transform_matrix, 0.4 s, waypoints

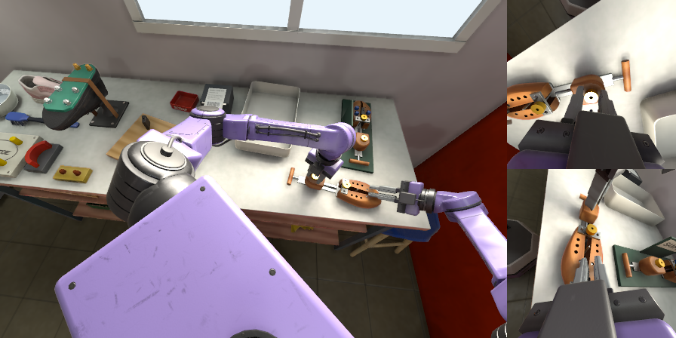R 568 -12 57, -24 80 -55, 63 56 54, 13. L 467 152 58, 0 0 -100, -9 100 0, 30. Base. Head 48 61. Camera 91 49 702, 32 36 -88, 75 -66 0
right matrix: -0.741 0.626 -0.241 0.568 0.212 0.559 0.802 -0.012 0.637 0.543 -0.547 0.057; gripper: 0.013
left matrix: -0.996 -0.086 0.002 0.467 -0.086 0.996 0.000 0.152 -0.002 0.000 -1.000 0.058; gripper: 0.030
base: 0.000 0.000 0.000
head: 0.845 1.070

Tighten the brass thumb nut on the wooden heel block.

right matrix: -0.742 0.624 -0.245 0.567 0.218 0.570 0.792 -0.012 0.634 0.535 -0.559 0.049; gripper: 0.014
left matrix: -0.720 0.694 -0.003 0.468 0.694 0.720 -0.003 0.152 0.000 -0.004 -1.000 0.057; gripper: 0.000
head: 0.843 1.069
